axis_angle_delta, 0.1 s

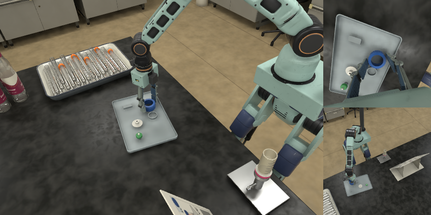R 465 -324 31, 0 0 -100, -93 -37 0, 66. Base. Camera 812 403 763, -35 -63 -69, -85 53 -5

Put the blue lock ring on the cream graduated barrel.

gripper: 4.7
base: 0.0 0.0 0.0
